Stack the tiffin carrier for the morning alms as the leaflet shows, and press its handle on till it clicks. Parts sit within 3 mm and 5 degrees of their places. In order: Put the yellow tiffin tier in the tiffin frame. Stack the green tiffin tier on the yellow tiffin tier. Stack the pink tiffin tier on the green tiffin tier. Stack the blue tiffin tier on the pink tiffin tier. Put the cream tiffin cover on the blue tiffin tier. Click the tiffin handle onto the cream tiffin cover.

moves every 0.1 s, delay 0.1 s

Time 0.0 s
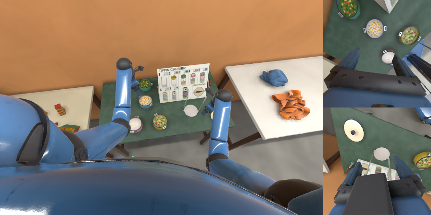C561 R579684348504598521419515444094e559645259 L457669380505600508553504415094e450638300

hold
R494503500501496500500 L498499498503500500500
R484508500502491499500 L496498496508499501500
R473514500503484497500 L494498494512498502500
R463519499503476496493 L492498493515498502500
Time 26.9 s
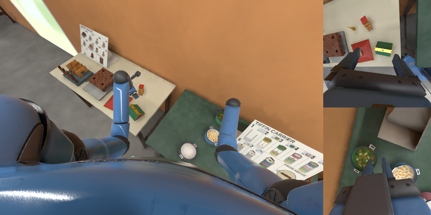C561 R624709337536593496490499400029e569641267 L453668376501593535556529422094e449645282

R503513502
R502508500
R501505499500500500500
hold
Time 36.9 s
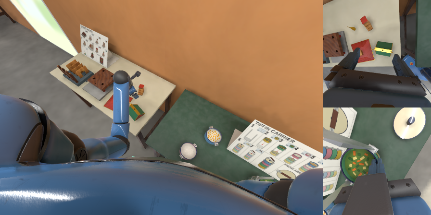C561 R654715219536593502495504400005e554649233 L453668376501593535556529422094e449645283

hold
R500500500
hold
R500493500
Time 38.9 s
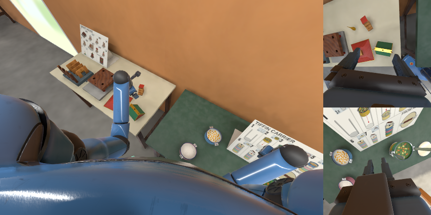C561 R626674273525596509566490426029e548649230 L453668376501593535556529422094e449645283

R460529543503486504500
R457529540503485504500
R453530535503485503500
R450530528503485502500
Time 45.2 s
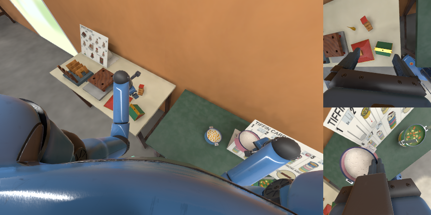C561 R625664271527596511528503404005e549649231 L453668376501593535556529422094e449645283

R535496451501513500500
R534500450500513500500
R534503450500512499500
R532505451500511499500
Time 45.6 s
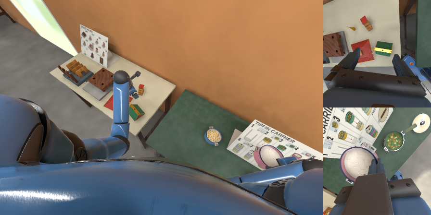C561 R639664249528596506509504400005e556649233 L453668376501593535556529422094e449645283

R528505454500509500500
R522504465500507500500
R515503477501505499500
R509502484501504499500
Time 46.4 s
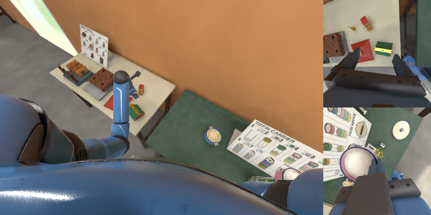C561 R652667227529596501493504400005e565648232 L453668376501593535556529422094e449645283

hold
hold
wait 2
R500501491
R501504482501499500500
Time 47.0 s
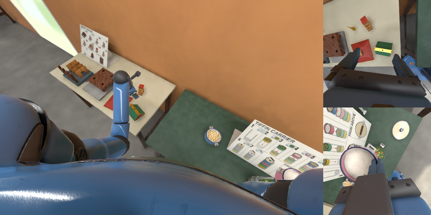C561 R653667227529596501493504400005e565648232 L453668376501593535556529422094e449645283

R502509480
R502514483
R500520490
R499523497
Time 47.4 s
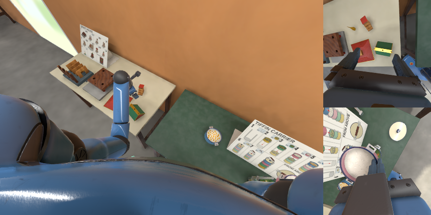C561 R653672220529596502494504400005e564648231 L453668376501593536556529422094e449645283

R499519500
R500513501
R500509501
R499507500
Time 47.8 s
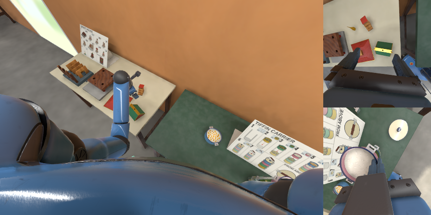C561 R653681219529596502494504400005e561649231 L453668376501593535556529422094e449645283

R499505500
R500503500
hold
R500499500
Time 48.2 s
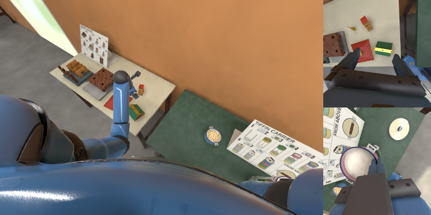C561 R653684219529596502494504400005e560649232 L453668376501593536556529422094e449645283

hold
hold
R499510500
R499523500
R499532500501500500500
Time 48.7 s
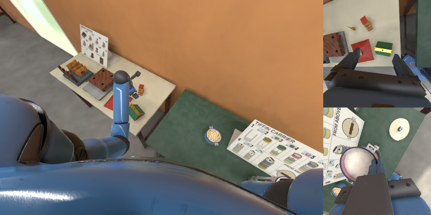C561 R653688219529596502494504400005e559649232 L453668376501593536556529422094e449645283

R500534500
R500527500
R499517500
R499509500
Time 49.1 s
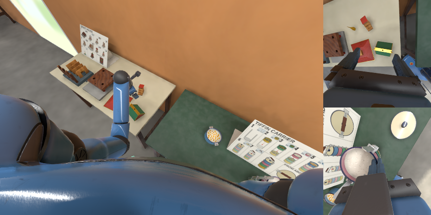C561 R653701219529596502494504400005e557649232 L453668376501593535556529422094e449645283

R499505500
hold
hold
R500500500501500500500
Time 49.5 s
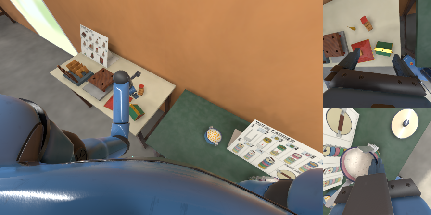C561 R653703219529596503494504400005e558649232 L453668376501593536556529422094e449645283

hold
R500501500500500500521
hold
hold
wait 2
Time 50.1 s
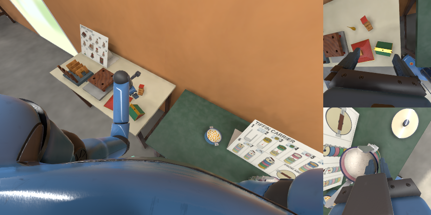C561 R653703219529596502494504400026e558649232 L453668376501593535556529422094e449645283

hold
R500497500
R499487500
R500477502
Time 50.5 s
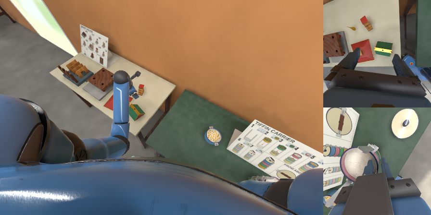C561 R653701219529596502494504400026e558649232 L453668376501593535556529422094e449645283

R502475508500497500500
R505477518499494500500
R509483535498488500500
R512490552498482500500
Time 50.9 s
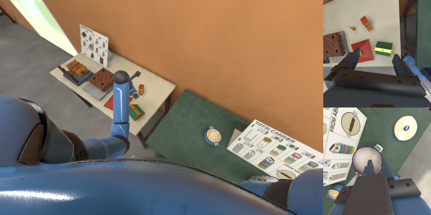C561 R656691228529596504505503400026e560649233 L453668377501593536556529422094e449646283

R511495562498478500500
R506498566497475499500
R496501566496472499500
R485504564496469499503
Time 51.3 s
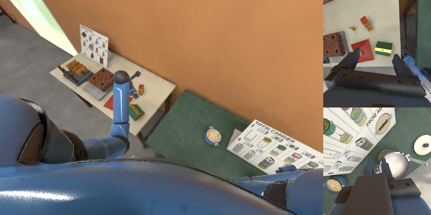C561 R658690255527596509541497409026e565648235 L453668376501593535556529422094e449645283

R471508558497467499500
R460511550497467498500
R451513542497468498500
R445514535498469499500
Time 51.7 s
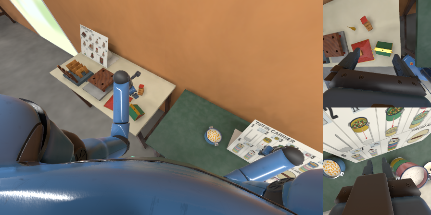C561 R643695279523596515579490439029e558649235 L453668376501593535556529422094e449645283

R442515532499469499500
R440516531500469500500
R439515529501469502500
R438514528503469504500
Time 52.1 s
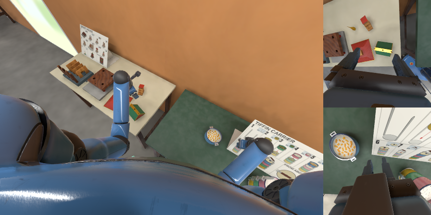C561 R617701293514596523598490482029e548649228 L453668376501593535556529422094e449645283

R437514528505470506500
R438515526507471508500
R448517522507476507500
R460519517506482505500
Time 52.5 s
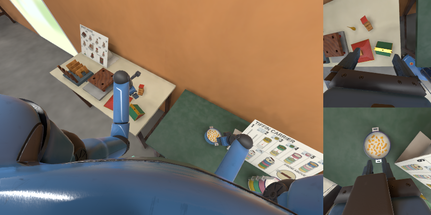C561 R594707304496595532598497519029e545648224 L453668376501593535556529422094e449645283

R476518511504490503500
R489515506502496502500
R496510503
R499506502
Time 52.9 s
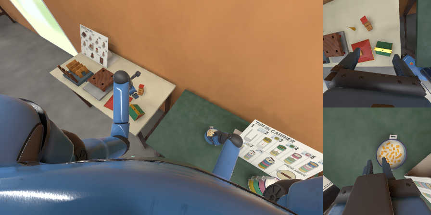C561 R585714309488593535595500532029e546648223 L453668376501593535556529422094e449645283

hold
hold
R500500499
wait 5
R500500500
hold
R500500500
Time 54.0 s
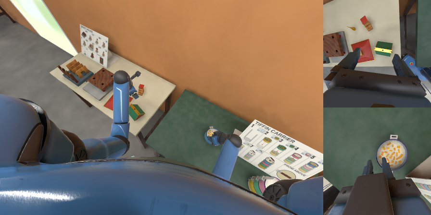C561 R585715309488593535595500532029e546649224 L453668376501593535556529422094e449645283

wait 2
R499508501
R497517503501499500500
R497522504
R497521504
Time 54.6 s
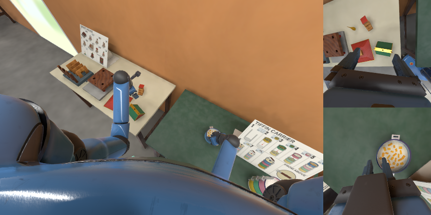C561 R585720310488592536594500533029e547649224 L453668376501593536556529422094e449645283

R498516503
R499511502
R500507501
R500504500
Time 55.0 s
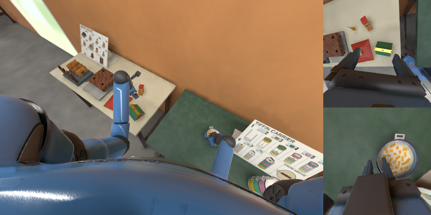C561 R584727311488592536594500533029e549649227 L453668376501593535556529422094e449645283

hold
hold
R500500500500500500471
hold
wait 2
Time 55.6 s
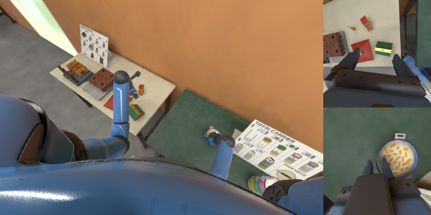C561 R584728311488592536594499533024e549649227 L453668376501593535556529422094e449645283

hold
hold
hold
hold
R500489500
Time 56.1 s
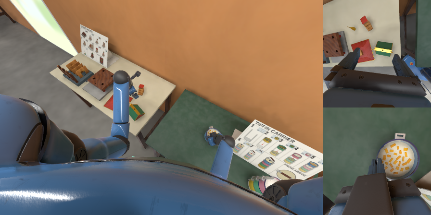C561 R584728312488592536594499533005e549649227 L453668376501593536556529422094e449645283

R501477500500502500500
R506462500501509499500
R510451498501516499500
R515447497500523499500
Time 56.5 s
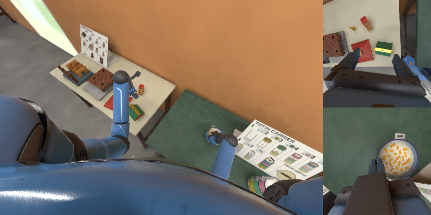C561 R585716311492593537597500524005e546648222 L453668376501594535556529422094e449645282

R518448497500527500500
R520451495501529500500
R521454492501530499500
R522456489500530499500
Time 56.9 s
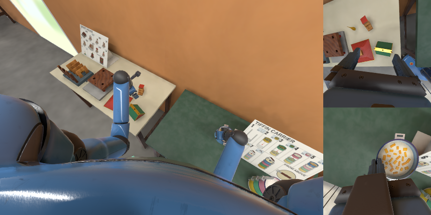C561 R593694309507593537598500482005e545648221 L453668376501593536556529422094e449645283

R523457486500530499500
R524460481500530499500
R525464476500530499500
R527468471499530499500
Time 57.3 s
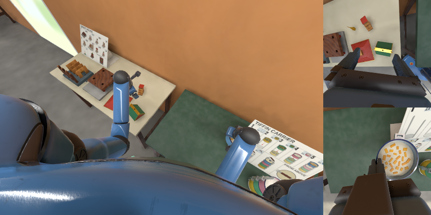C561 R603676301523593529580499440005e545648223 L453668376501593535556529422094e449645283

R529471466499530499500
R531476460499530499500
R532482454499530499500
R531487450499530499500
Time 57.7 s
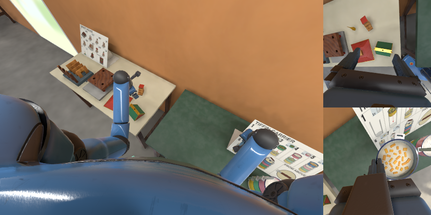C561 R616665284533593515545499411005e546649226 L453668376501593535556529422094e449645283

R530491449499530499500
R529495447498530499500
R528498447498530499500
R527502446498530499500
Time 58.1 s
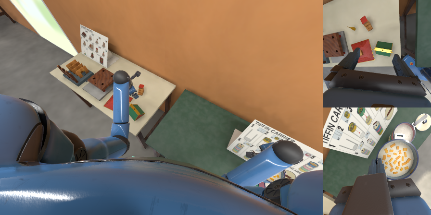C561 R628662262537593499502498400005e547649230 L453668376501593536556529422094e449645283

R525504446498530500500
R522505451498527500500
R518506457498524500500
R513505468498517500500
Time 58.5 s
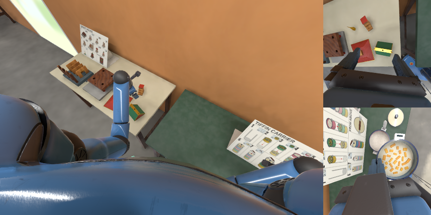C561 R638664239532593483460497408005e552649233 L453668376501593535556529422094e449645283

R508502479499511500500
R505501487499508499500
R503501492499505500500
R501500495
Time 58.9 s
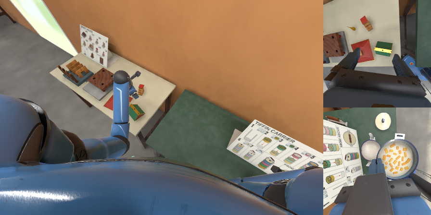C561 R641666231530593477446497416005e554649233 L453668376501593536556529422094e449645283

R500499498499501500500
hold
hold
hold
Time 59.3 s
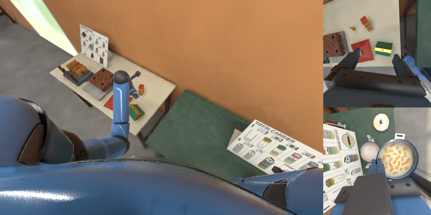C561 R641666230529593476444496417005e554649233 L453668376501593536556529422094e449645283

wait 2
R509500506
R520501514
R530502520
R535504524
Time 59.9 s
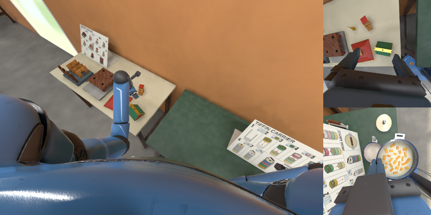C561 R649667235529593476444496417005e562649235 L453668376501593536556529422094e449645283

R534507524
R528510520
R516515512
R505520504500501500500
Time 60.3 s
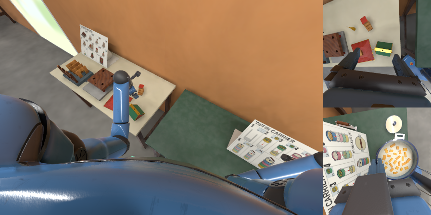C561 R661673243529593476444496417005e572647238 L453668376501593535556529422094e448645282

R499520500
R498517499
R499513499
R500510499
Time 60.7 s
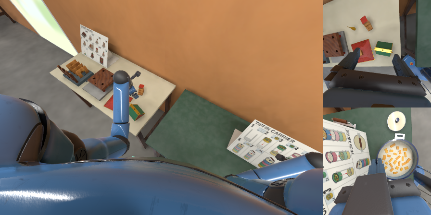C561 R662681243529593476443496418005e570647238 L453668376501593536556529422094e449645283

R499507500
R499505500
hold
hold
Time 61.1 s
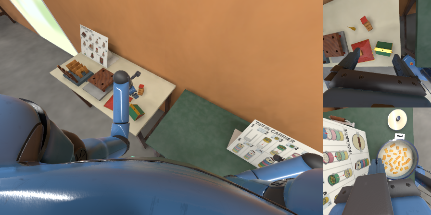C561 R662684243529593476443496418005e570648237 L453668376501593536556529422094e449645283

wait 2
R499506500
R499514499499500500500
R499514499
R499510500
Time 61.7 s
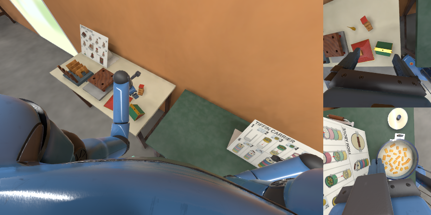C561 R662688243529593476443496418005e568648237 L453668376501593535556529422094e449645283

R500506500
R500503500
R500501500
hold
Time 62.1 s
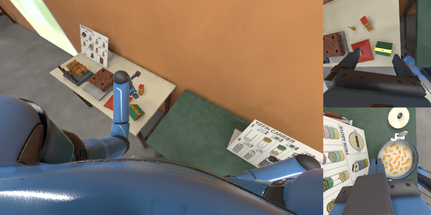C561 R662691243529593476443496418005e568648237 L453668376501593535556529422094e449645283

hold
R499501500500500500521
hold
hold
hold
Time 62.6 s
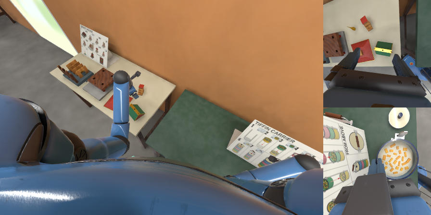C561 R662691243529593476443496418013e568648237 L453668376501593536556529422094e449646283

hold
hold
R500493499
R500483499
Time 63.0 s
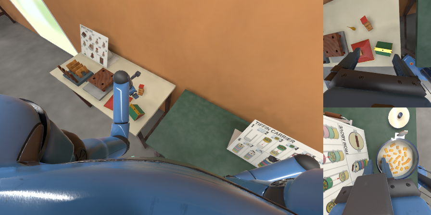C561 R662690243529593476443496418026e568648237 L453668376501593535556529422094e449645283

R500474497501499500500
R498468491503499500500
R494467479506498499500
R489471463509496497500
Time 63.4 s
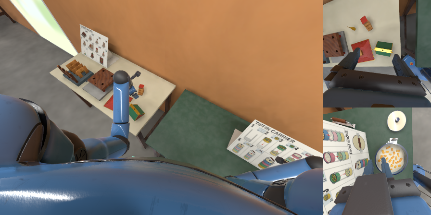C561 R660677238530593481445501416026e568648236 L453668376501593535556529422094e449645282

R487480451509495497508
R488492444506495499500
R492506442502496500517
R497517443498497501500
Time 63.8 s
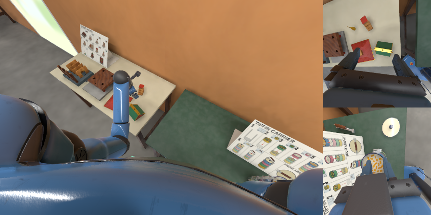C561 R655673215534594493452511413043e563649232 L453668377501593536556529422094e449646283

R504528448496498501506
R513538455495498501500
R522544463495499501500
R529546472495499500500
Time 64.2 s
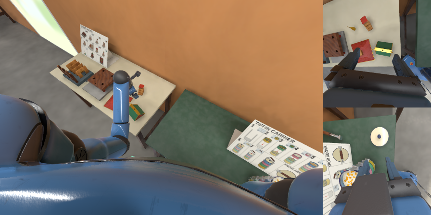C561 R660689195533594489454505411049e566648228 L453668376501593535556529422094e449645283

R533548479496499499500
R534549485496500499500
R530544489
R523537493498500500500
